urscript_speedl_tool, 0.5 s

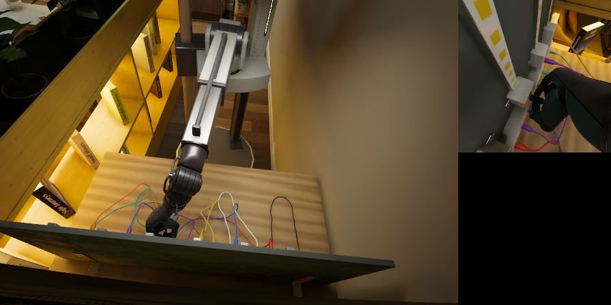R -126 743 190, 23 85 -48, -95 30 8, 0, tips 13 38 104, 19 57 103, 7 33 70, -8 28 65, -17 31 57. Base. Camera 899, 8 81 58, 100 -9 0

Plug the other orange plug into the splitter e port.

speedl(in_tool([-0.018, 0.004, -0.011, 0.00, 0.00, 0.00]), a=5)
rq_move(254)
set_thumb([0.000, 0.000, 0.000])
set_index([0.000, 0.000, 0.000])
set_middle([0.000, 0.000, 0.000])
set_ring([0.000, 0.000, 0.000])
set_little([0.000, 0.000, 0.000])
set_base([0.001, 0.000, 0.001])
